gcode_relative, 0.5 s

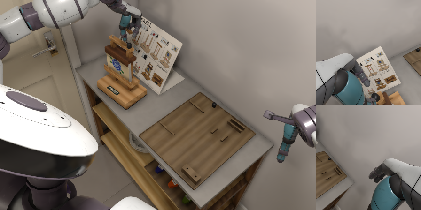R 575 -387 422, 0 0 -100, 100 0 0, 119, tips 21 -14 152, 30 130 154, 6 130 155. L 806 343 369, -16 3 -99, -97 20 16, 17, tips 21 -32 153, 23 -85 155, 9 -55 93. Base. Camera -27 -307 1129, 55 34 -76, 52 -86 0

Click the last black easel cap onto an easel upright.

T2 G91 G1 X25.2 Y-76.2 Z-45.1 A-0.1 B-1.6 C8.6 S16.8
